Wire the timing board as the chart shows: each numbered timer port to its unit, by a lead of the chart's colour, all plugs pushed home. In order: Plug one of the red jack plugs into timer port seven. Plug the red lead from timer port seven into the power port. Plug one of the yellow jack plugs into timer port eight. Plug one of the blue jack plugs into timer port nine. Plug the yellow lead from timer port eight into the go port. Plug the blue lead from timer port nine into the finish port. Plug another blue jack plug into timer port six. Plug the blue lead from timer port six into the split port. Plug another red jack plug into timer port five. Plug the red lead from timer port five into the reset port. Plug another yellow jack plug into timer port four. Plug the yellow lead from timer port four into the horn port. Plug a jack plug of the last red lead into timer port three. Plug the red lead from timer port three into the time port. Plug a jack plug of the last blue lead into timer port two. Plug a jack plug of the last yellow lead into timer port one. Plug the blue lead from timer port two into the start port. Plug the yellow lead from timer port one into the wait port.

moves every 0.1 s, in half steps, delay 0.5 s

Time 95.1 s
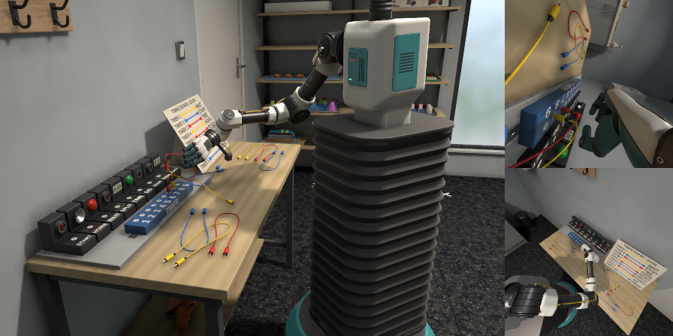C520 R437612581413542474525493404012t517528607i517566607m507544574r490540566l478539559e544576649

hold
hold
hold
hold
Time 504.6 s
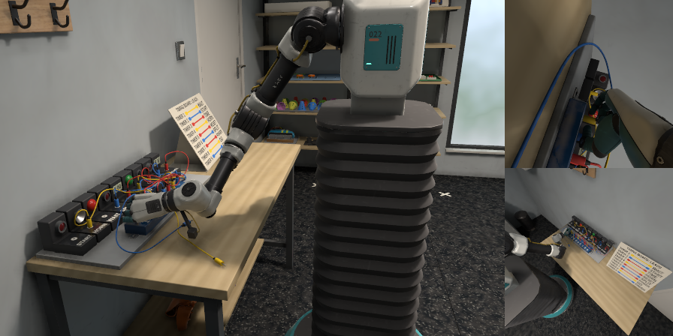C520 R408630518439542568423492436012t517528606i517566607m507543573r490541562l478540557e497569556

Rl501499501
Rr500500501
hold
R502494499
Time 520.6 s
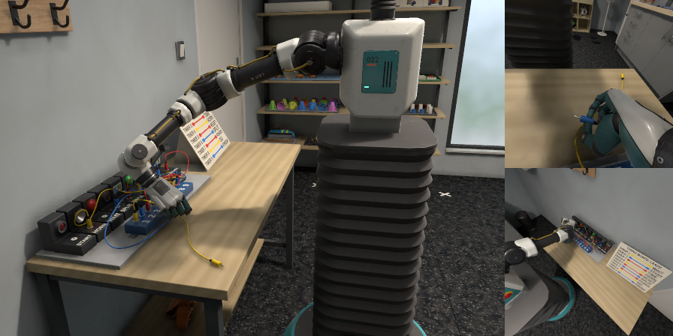C520 R442631525520589541572515432001t517534607i519556608m507545563r490542556l478541551e465540559

R481476475517512532500
R481476475516512533500
R480478477516510533500
R480478477513510533500t501511494i502490494
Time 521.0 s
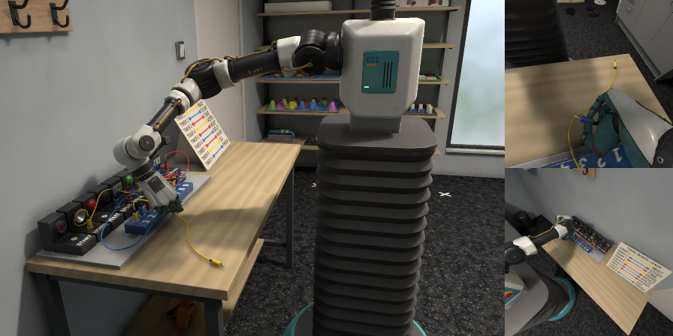C520 R437626520508583555561540431001t517534606i519556608m507545563r490544555l478542551e463534557

R480480477508512534500
R477480477505510536500t501510495i502491495
R477480477504510538500
R479480476504510538500t501512494i502489494
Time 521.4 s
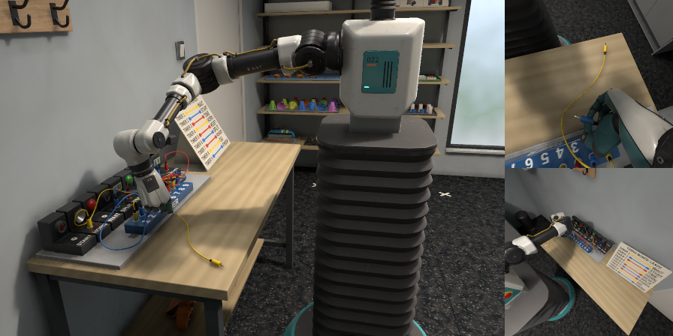C520 R431621515494576565543561433001t517534606i519556608m507545563r490544555l478542551e463534557

R479480476501508537500t501513493i502487492
R477482477498506537500t502515492i503486491
R476482478495504536500t502517490i503484489
R477484477494504538500t503519489i504483488
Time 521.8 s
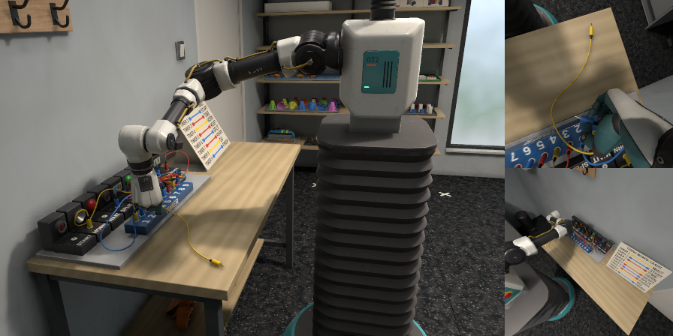C520 R426618511482569570523572434001t517534606i519556608m507545563r490544555l478542551e464538557

R476484475491504537500t502518490i504483489
R476486475488502537500t503519489i504483488
R473486475487500535500t502518490i504483489
R475486477484498535500t502519489i504483488
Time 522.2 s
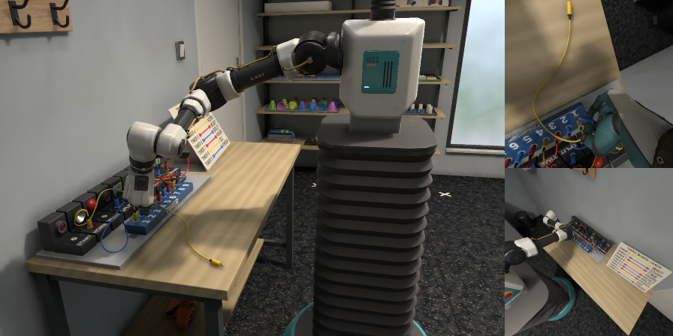C520 R419613505468562572495574433001t517534606i519556608m507545563r490544555l478542551e468550556

R475486477481498535500t502519488i504482487
R475488477480496533500
R473490475480494530500
R473490475478490530500
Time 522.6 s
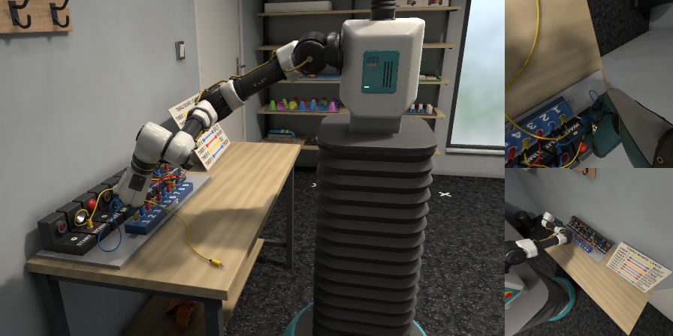C520 R413610499453557568474565428001t517534606i519556608m507545563r490544555l478542551e472558556

R473492475476488528500
R475492477475488527500
R472494476474486525500
R472496476475484524500
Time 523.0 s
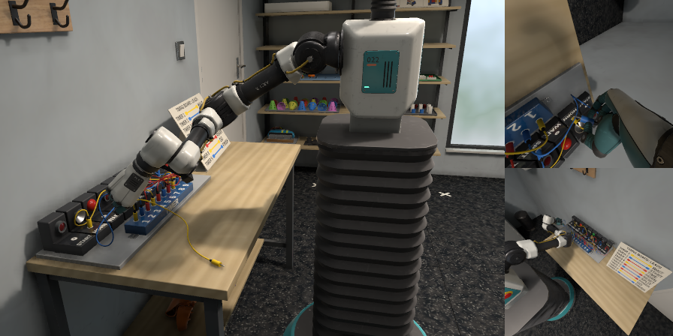C520 R406608493439553559462546420001t517535606i519556608m507545563r490544555l478542551e475562557

R474498479477484520500
R478500481479486516500
R485500487486488511500
R491500492490492507500
